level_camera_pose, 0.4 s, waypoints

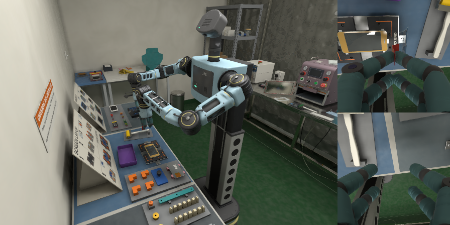R -200 564 1174, 9 100 2, -26 0 97, 42, tips 19 -29 131, 19 29 131, -19 29 131, -19 -29 131. L -134 562 944, 1 99 12, -38 -11 92, 0, tips 19 6 131, 19 -6 130, -19 -5 130, -19 6 130. Base. Camera 708, 0 45 89, 100 1 0
R450641544509600502474500597042t500500500i500500500m500500500r500500500 L467641486501599512462489592000t500500500i500500500m500500500r500500500 B500500500

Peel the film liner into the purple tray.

R450641543509600503474499597042t500499500r500499500 L451641466498597523467477592000t500490495i500514492m500514493r500486493
